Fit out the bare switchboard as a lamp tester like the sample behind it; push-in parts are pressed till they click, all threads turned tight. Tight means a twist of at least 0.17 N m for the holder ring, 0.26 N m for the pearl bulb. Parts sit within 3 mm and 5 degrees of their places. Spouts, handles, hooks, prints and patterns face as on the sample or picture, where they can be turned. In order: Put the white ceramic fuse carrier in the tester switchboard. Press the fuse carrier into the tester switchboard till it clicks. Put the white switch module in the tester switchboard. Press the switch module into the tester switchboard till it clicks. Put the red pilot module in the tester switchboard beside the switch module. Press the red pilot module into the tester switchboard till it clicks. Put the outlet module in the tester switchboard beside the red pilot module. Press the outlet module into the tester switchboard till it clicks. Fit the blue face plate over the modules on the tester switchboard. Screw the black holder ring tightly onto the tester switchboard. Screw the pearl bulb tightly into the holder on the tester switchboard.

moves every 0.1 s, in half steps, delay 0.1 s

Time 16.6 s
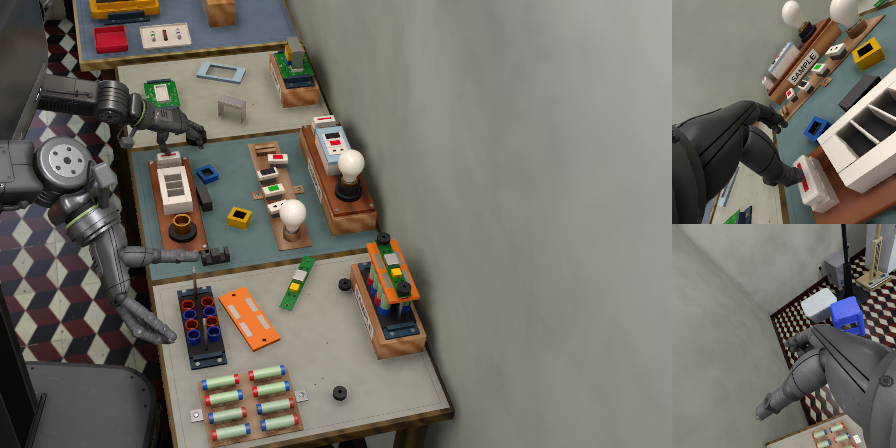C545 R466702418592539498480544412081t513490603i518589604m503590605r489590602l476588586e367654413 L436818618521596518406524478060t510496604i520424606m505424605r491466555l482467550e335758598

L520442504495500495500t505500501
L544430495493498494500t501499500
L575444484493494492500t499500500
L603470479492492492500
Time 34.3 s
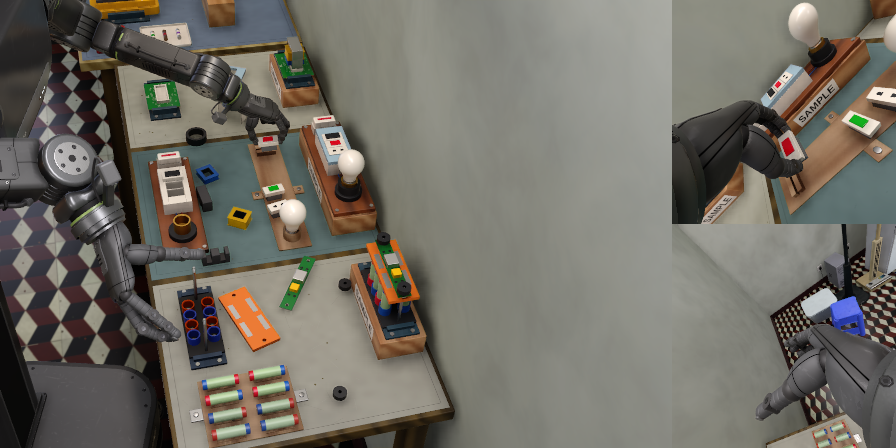C545 R467702419592539498480544412081t513490603i518589604m503590605r489590602l476588586e367655413 L480810619515599505402515487038t513487605i520436605m506436605r492466549l482467544e380754633

L371496435503490486500e363514435
L375498436498490502500e384500448
L377500434492490517500
L379502437488492526500
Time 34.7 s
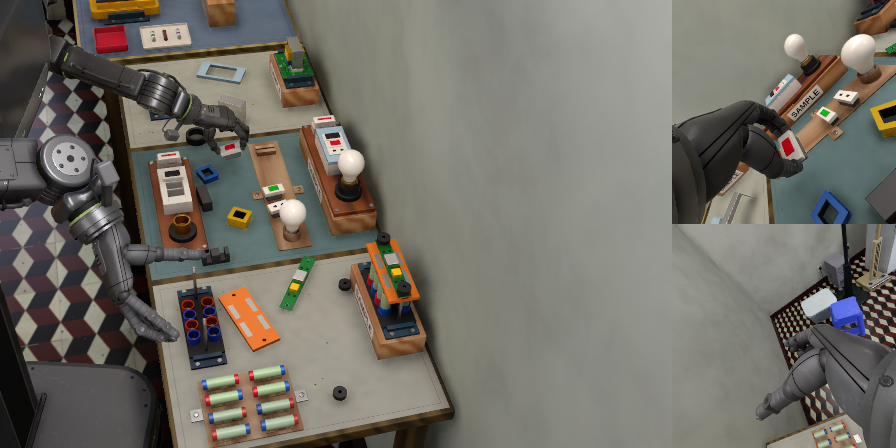C545 R467702419592539498480544412081t513490603i518589604m503590605r489590602l476588586e367655413 L460809609525596509405526482038t513487605i520436605m506436605r492465548l482466543e357757624

L385506438487492532500t503472492r499499499l500499499
L397512445487492532500
L420522456490494528500
L445522470491496523500
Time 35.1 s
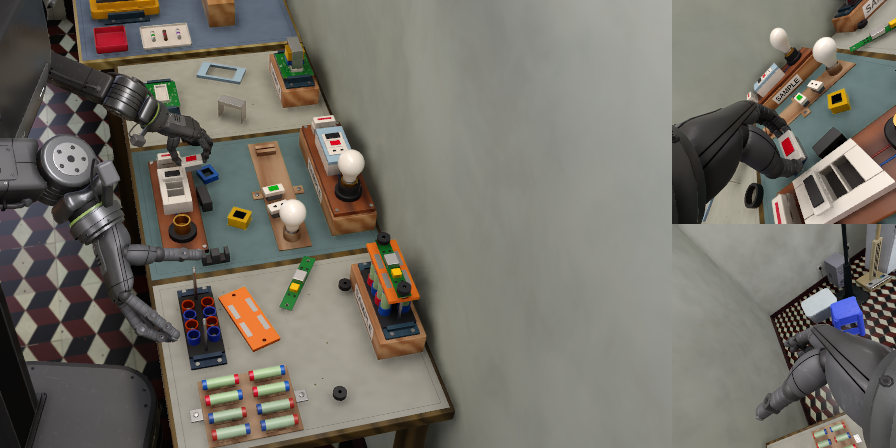C545 R467702419592539498480544412081t513490603i518589604m503590605r489590602l476588586e367655413 L441809599510599504403511476038t513487604i520436605m506436605r491465547l482465543e345754620

L471516483
L487508493
hold
hold
